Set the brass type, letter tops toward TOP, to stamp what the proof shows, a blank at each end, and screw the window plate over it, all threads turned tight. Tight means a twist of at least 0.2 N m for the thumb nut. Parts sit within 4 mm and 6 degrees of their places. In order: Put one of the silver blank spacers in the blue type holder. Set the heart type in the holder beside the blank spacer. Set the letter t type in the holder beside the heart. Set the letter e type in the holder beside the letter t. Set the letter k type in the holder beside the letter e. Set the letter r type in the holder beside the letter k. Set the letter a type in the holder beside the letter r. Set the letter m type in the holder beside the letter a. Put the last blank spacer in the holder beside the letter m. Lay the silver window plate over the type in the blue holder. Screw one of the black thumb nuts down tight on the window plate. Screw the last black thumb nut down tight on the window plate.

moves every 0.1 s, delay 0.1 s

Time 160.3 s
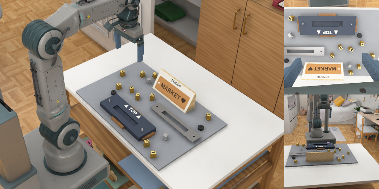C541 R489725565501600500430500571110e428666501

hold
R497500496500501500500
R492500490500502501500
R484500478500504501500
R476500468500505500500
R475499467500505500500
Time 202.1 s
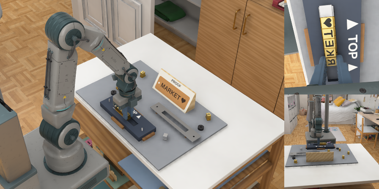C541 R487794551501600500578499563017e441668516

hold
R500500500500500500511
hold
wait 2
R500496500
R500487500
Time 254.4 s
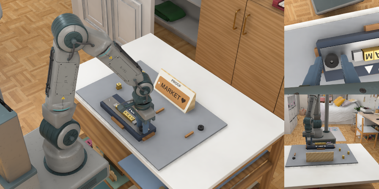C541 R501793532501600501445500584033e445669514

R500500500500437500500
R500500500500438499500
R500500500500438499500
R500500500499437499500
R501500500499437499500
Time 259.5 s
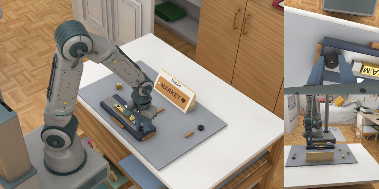C541 R501794532501600500423501563024e449669504

R501500501501563500500
R501500501501563500500
R501500500501563500500
R501500500501563500500
R501500500501563500500
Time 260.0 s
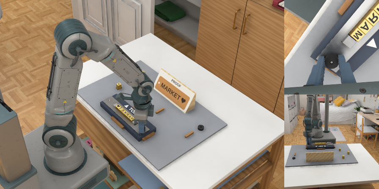C541 R501794532501600500523500597024e449669506

R501500500501563500500
R501500500501563500500
R501500500501563500500
R501500500501563500500e500499499
R501500500501563500500
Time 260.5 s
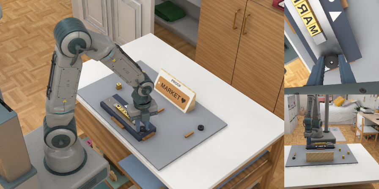C541 R501794532501600501598499522024e448669508

R500500500501563500500
R500500500500558500500
R500500500500540500500
R500500500500521500500
R500500500500511500500
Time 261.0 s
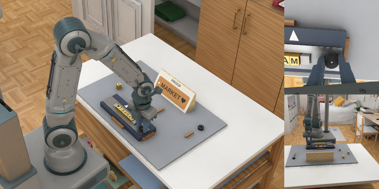C541 R501794532501600501572500430024e448669508

R500500500500510500500
R500500500500510500500
R500500500500509500500
R500500500500509500500
R500500500500509501500
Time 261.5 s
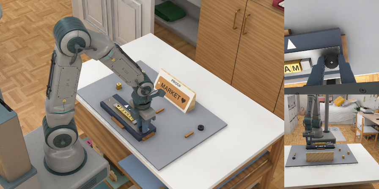C541 R501794532502600501557500418024e448669509

R500500500500509501500
R500500500500509500500
R500500500501510500500
R500500500501510500500e493501518
R500500500500510500500e493501520
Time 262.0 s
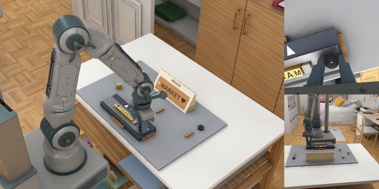C541 R501794532501600501543500410024e446669512

R500500500500512500500e491502523
R500500500500515500500e491503525
R500500500500516500500e491505527
R500500500500515500500e491505527
R500500501500511500500
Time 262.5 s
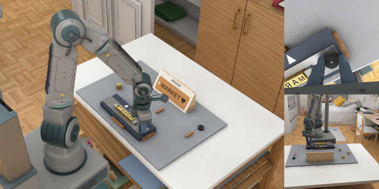C541 R501794532501600501521500402024e442670524

hold
hold
R500500501500500500510
R500500501500500500509
R500500500500498500500e499501502
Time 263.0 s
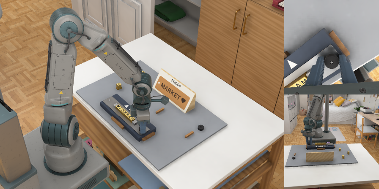C541 R501794532501600501511500401034e440671528

R500500499500485500500e499501503
R500500499500468500500
R500500500500453500500
R500500499500444500500
R500500500500440499500
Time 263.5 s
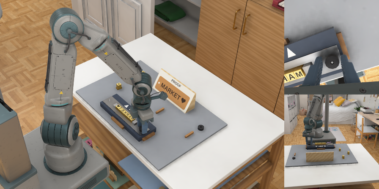C541 R501794532501600501540500408033e441671527

R500500500500438499500
R500499500500438500500
R500500500500438500500
R500500500500438499500
R500500500500438499500
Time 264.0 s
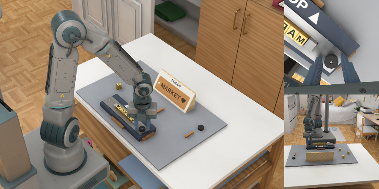C541 R501794532501600501600499503033e443669520

R500500500499439500500
R500500500499439500500
R500500500500438500500
R500500499500438499500
R500500500500438499500
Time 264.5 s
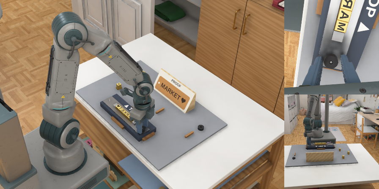C541 R501794532501600501543499590033e445669517

R500500500500438500500
R500500500500438500500
R500500500500438499500
R500499500500438499500
R500500500499438499500
